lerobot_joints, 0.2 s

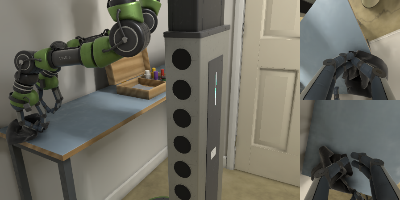R joints -51 17 63 -19 -44 -150, 441 188 56, 0 0 -100, -86 -51 0, 5, tips 0 -12 145, 12 10 146, -12 10 147. L joints 21 -18 102 -11 -60 -139, 353 310 50, -3 -28 -96, 55 80 -25, 0, tips 0 12 145, 12 1 146, -12 1 146. Torso joints 780. Base. Camera -485 834 443, 53 -78 -33, -83 -55 -4
{"right_j1.pos": -51.3, "right_j2.pos": 17.1, "right_j3.pos": 63.2, "right_j4.pos": -19.1, "right_j5.pos": -43.8, "right_j6.pos": -149.7, "right_grip.pos": 4, "right_thumb_x.pos": 0.0, "right_thumb_y.pos": -11.7, "right_thumb_z.pos": 145.4, "right_index_x.pos": 11.5, "right_index_y.pos": 10.2, "right_index_z.pos": 146.4, "right_middle_x.pos": -11.5, "right_middle_y.pos": 10.2, "right_middle_z.pos": 146.5, "left_j1.pos": 21.2, "left_j2.pos": -17.8, "left_j3.pos": 102.2, "left_j4.pos": -10.9, "left_j5.pos": -60.0, "left_j6.pos": -138.8, "left_grip.pos": 0, "left_thumb_x.pos": 0.0, "left_thumb_y.pos": 11.7, "left_thumb_z.pos": 144.9, "left_index_x.pos": 11.5, "left_index_y.pos": 0.7, "left_index_z.pos": 146.2, "left_middle_x.pos": -11.5, "left_middle_y.pos": 1.4, "left_middle_z.pos": 146.1, "t1.pos": 779.9, "forward.pos": 0.0, "left.pos": 0.0, "turn_left.pos": 0.0}

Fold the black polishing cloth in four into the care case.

{"right_j1.pos": -52.6, "right_j2.pos": 21.9, "right_j3.pos": 54.0, "right_j4.pos": -21.1, "right_j5.pos": -39.9, "right_j6.pos": -146.9, "right_grip.pos": 4, "right_thumb_x.pos": 0.0, "right_thumb_y.pos": -11.9, "right_thumb_z.pos": 145.5, "right_index_x.pos": 11.5, "right_index_y.pos": 10.6, "right_index_z.pos": 146.6, "right_middle_x.pos": -11.5, "right_middle_y.pos": 10.5, "right_middle_z.pos": 146.7, "left_j1.pos": 22.6, "left_j2.pos": -17.7, "left_j3.pos": 102.5, "left_j4.pos": -8.9, "left_j5.pos": -60.7, "left_j6.pos": -140.9, "left_grip.pos": 0, "left_thumb_x.pos": 0.0, "left_thumb_y.pos": -8.2, "left_thumb_z.pos": 134.9, "left_index_x.pos": 11.5, "left_index_y.pos": 16.3, "left_index_z.pos": 137.8, "left_middle_x.pos": -11.5, "left_middle_y.pos": 16.5, "left_middle_z.pos": 137.8, "t1.pos": 779.9, "forward.pos": 0.0, "left.pos": 0.1, "turn_left.pos": 0.0}
